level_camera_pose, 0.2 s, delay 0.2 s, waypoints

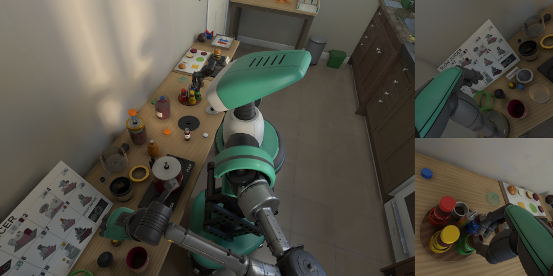R -14 899 1239, 0 100 0, -60 0 80, 14, tips 15 33 124, 24 62 125, 6 62 124, -10 43 56, -22 42 51. L -168 641 225, 0 100 0, 92 0 -39, 96, tips 15 12 123, 21 -106 124, 4 -106 125, -13 -107 122, -28 -104 102. Base. Camera 996, 4 75 66, 100 -6 0
R497725560500600500440500580014t500500500i500500500m500500500r500500500l500500500 L458660306500600500592500461096t500500500i500500500m500500500r500500500l500500500 B500500500

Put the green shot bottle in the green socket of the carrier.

R497726560500600500439500579000t501510497i499493498m500495498l501500500 B501500500
